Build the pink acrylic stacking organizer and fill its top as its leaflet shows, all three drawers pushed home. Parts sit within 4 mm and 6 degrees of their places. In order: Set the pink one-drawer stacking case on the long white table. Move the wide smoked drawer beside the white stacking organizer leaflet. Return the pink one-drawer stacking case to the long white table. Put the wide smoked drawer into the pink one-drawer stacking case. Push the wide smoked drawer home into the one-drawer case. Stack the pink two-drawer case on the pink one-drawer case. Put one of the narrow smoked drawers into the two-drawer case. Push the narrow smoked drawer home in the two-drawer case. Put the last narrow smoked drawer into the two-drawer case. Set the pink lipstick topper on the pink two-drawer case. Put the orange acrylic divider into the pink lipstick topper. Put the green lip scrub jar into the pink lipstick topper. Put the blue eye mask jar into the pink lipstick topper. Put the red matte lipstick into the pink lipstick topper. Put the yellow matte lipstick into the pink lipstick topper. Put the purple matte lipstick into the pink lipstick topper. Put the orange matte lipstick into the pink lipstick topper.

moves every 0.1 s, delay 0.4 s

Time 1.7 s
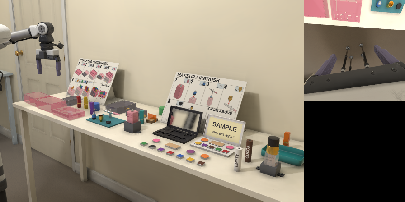C516 R368574641500600500593500462110e282540651

hold
R500498500
R500492500e500492500
R500485500e500484500
R500479500e500479500
R500475500e501478499
R500476500e501479499
R500479500e500481500
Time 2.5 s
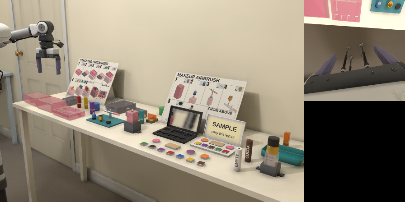C516 R368571641500600500593500462110e282538650

R500481500e500481500
R500482500e500481500
R500483500e500481500
R500481500e500481500
